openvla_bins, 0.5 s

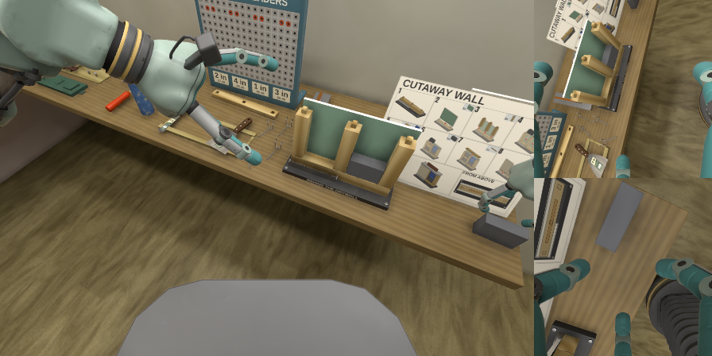R 577 70 618, 16 61 77, -55 71 -44, 74, tips 0 -45 146, 39 22 147, -39 22 146. L -36 -96 393, 71 24 66, 20 83 -52, 142, tips 0 82 147, 71 -41 147, -71 -41 147. Base. Head 0 51. Camera 690, 0 -62 -78

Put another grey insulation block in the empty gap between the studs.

128 127 129 128 128 128 133 128 128 128 128 128 128 128 128 128 128 127 129 128 128 128 255 128 128 128 128 128 128 128 128 128 94 58 140 128 128
